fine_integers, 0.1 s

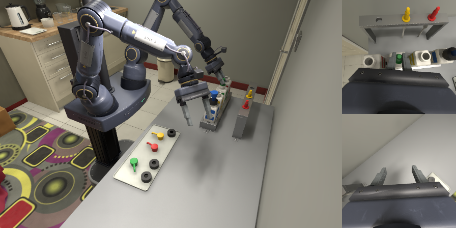R 611 -220 266, 50 -36 -79, -58 -81 0, 72. L 584 247 176, 64 -11 -76, -16 -99 0, 16. Base. Camera 766 -763 722, -35 71 -62, 90 44 0
61090,-21998,26554,26591,-8539,9179,7158,58425,24727,17635,28841,-2377,10720,1561,0,0,0

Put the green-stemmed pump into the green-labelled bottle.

61090,-21988,26565,26594,-8540,9174,7158,58424,24737,17588,28846,-2374,10708,3561,0,2,1
